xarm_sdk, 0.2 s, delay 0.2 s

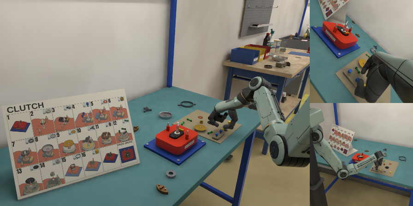R 485 -356 41, 3 1 -100, 98 21 3, 9, tips 22 36 129, 24 76 130, 8 52 90, -13 48 80. Base. Camera 134 635 587, 56 -73 -39, -79 -61 3
arm.set_servo_cartesian([485.3, -356.0, 41.4, 178.2, -0.3, 102.3])
arm.set_gripper_position(65)
arm.move_thumb(22.5, 36.3, 129.0)
arm.move_index(23.8, 76.2, 130.4)
arm.move_middle(8.3, 52.3, 89.5)
arm.move_ring(-13.5, 48.3, 80.0)
base.move(0.0, 0.0, 0.0)

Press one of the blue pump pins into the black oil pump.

arm.set_servo_cartesian([485.0, -356.0, 39.4, 178.3, -0.1, 102.2])
arm.move_thumb(22.5, 36.0, 129.1)
arm.move_index(23.7, 76.4, 131.0)
arm.move_ring(-13.5, 48.4, 80.3)
